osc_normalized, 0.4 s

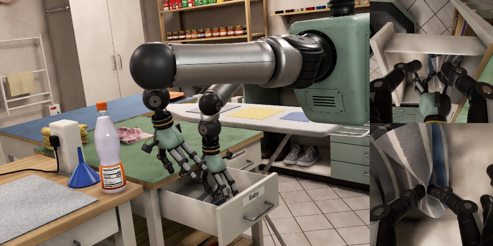R 443 143 780, 1 3 -100, -100 4 -1, 0, tips 0 -16 144, 23 77 145, 0 1 145, -23 78 145. L 425 326 933, -1 -18 -98, 100 -4 0, 26, tips 0 23 145, 23 -103 129, 0 -21 146, -23 -103 129. Base. Camera -382 1098 1347, 68 -70 -24, -73 -67 -10

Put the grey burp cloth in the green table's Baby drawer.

[-0.075, -0.005, -0.052, 0.000, 0.000, 0.000, 1.00, 0.000, 0.000, 0.000, 0.000, 0.000, 0.000, 0.000, 0.000, 0.000, 0.000, 0.000, 0.000, 0.000, 0.000, 0.000, 0.000, 0.000, 0.000, 0.58, 0.000, 0.000, 0.000, 0.000, 0.000, 0.000, 0.000, 0.000, 0.000, 0.000, 0.000, 0.000, 0.000, 0.000, 0.000]
